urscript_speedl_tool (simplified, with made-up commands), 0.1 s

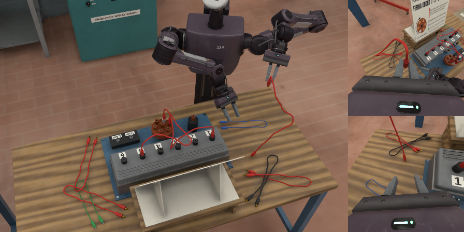R 313 1443 1238, 42 69 -59, -82 0 -58, 46. L 438 1161 1220, -26 71 -65, -93 0 37, 14. Base. Camera 1590, 1 76 65, 100 -1 0

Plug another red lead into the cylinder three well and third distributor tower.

right: speedl(in_tool([0.000, 0.000, 0.000, 0.00, 0.00, 0.00]), a=5)
right: rq_move(148)
left: speedl(in_tool([0.000, 0.000, 0.000, 0.00, 0.00, 0.00]), a=5)
left: rq_move(254)
set_base([0.000, 0.000, 0.00])
